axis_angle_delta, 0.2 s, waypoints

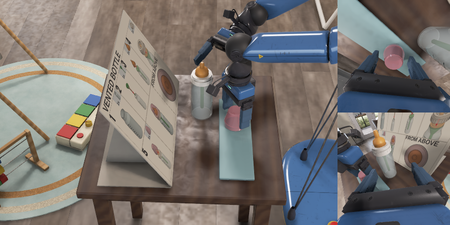R 505 -12 110, 57 74 -34, 79 -61 1, 94. L 435 118 45, 0 1 -100, 49 -87 -1, 80. Camera 505 1159 1011, 8 -73 -68, -100 -8 -4

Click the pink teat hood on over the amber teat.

right position: 0.0 0.0 0.0; rotation: 0.94 0.24 -0.24 0.1
left position: 0.1 0.0 -2.0; rotation: -0.67 -0.74 -0.02 0.1; gripper: 4.0
